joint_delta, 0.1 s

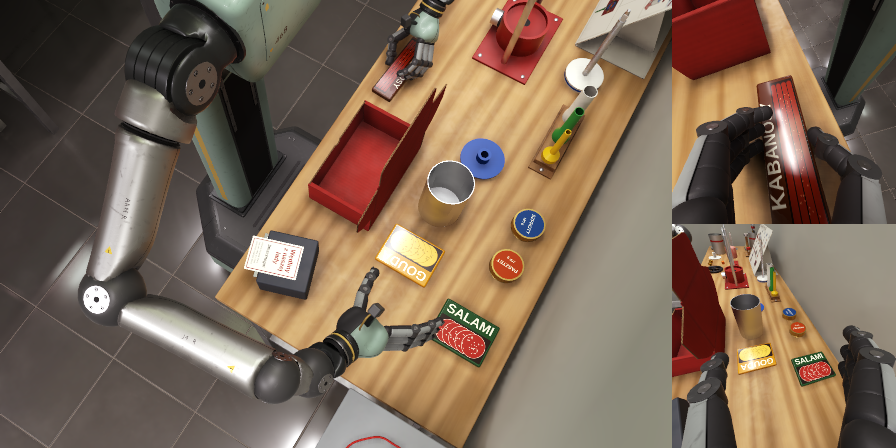R joints 14 64 -15 95 -60 31 114, 520 -282 1023, 28 85 -44, 96 -25 13, 126, tips 0 -75 145, 23 74 147, 0 74 147, -23 74 147. L joints -31 56 -3 99 -66 11 59, 218 291 784, -6 -71 -70, -93 30 -23, 48, tips 0 36 144, 23 -22 145, 0 -30 147, -23 -29 146. Torso joints 825. Base. Camera 534 -550 2142, -16 28 -95, 85 53 1

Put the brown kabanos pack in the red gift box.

R501500499500499500501500 L497497502500508499494485t500487498i500502500m500510498r500508499 B500500500
